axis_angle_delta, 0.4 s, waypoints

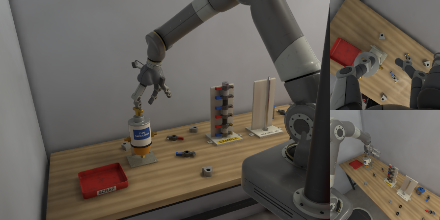R 698 185 251, 34 13 -93, 37 -93 0, 54, tips 0 -39 176, 30 125 157, 0 39 178, -30 125 157. Camera -330 645 642, 82 -44 -36, -49 -87 -6

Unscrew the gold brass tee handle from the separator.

position: -2.3 4.2 0.0; rotation: -0.09 -0.86 -0.49 0.4; gripper: 5.6; thumb: 0.0 -0.1 0.0; index: 0.0 0.0 0.0; middle: 0.0 0.0 0.0; ring: 0.0 0.0 0.0
